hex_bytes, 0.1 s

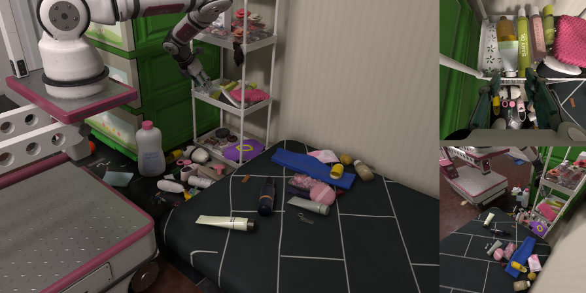R -70 615 1482, 38 83 40, 72 0 -69, 47. Camera 973, 0 52 85, 100 0 0

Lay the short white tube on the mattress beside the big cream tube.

8307EA82D8008008009B0
